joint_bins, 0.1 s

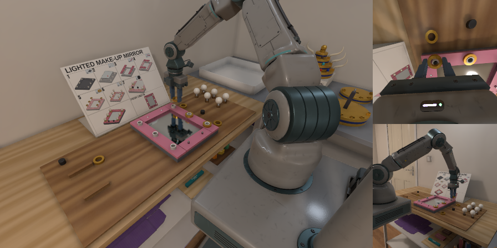R joints 46 53 38 92 -41 49 -76, 588 -197 83, 1 0 -100, -100 9 -1, 37. Torso joints 541. Base. Camera 19 410 534, 52 -62 -59, -77 -64 0

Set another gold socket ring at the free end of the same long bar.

126 129 127 129 127 126 131 62 128 128 128 128
